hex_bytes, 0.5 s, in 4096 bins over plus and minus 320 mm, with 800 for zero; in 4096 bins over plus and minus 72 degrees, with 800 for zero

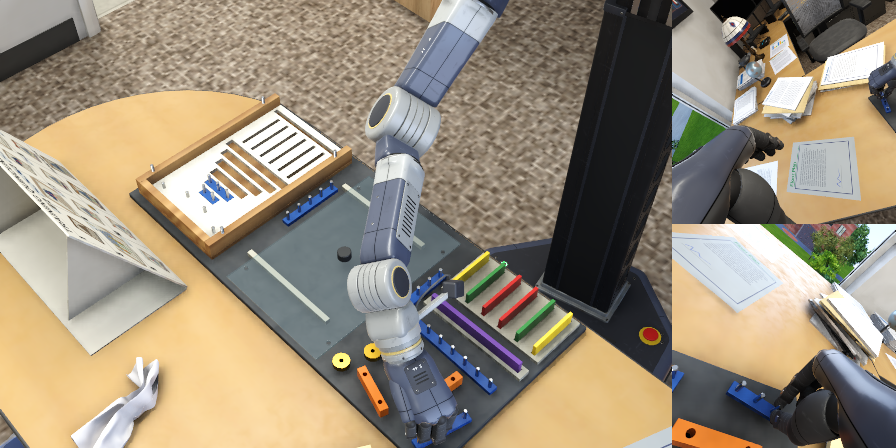R 94 1152 602, 3 100 -8, 46 -9 -88, 0, tips 15 38 124, 16 54 126, 6 44 71, -10 40 63, -21 39 57. L 497 777 638, 0 100 0, 58 0 82, 96, tips 15 12 123, 21 -106 124, 4 -106 125, -13 -107 122, -28 -104 102. Base. Camera 1189, -3 76 65, 100 4 0

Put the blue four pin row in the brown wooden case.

80080E73C800800800FFF8008008008008008008008007E48018067EC7FE8047F2800800800800800800000800800800800800800800800800800800800800800800800800800
